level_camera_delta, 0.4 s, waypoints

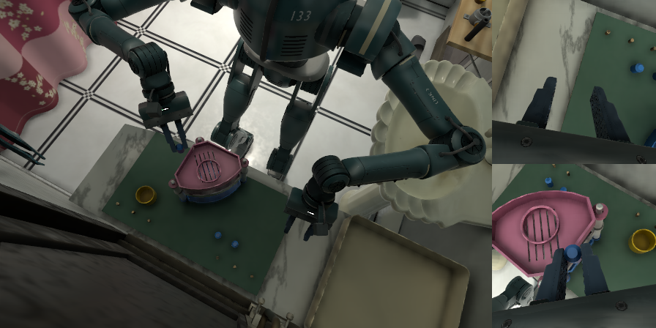R -143 671 297, 21 80 -56, -93 0 -36, 18. L 155 744 97, -17 88 -44, -93 0 37, 40. Base. Camera 899, 3 94 35, 100 -3 0

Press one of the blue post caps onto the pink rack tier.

R540513543500489500482 L500500500 B500500500
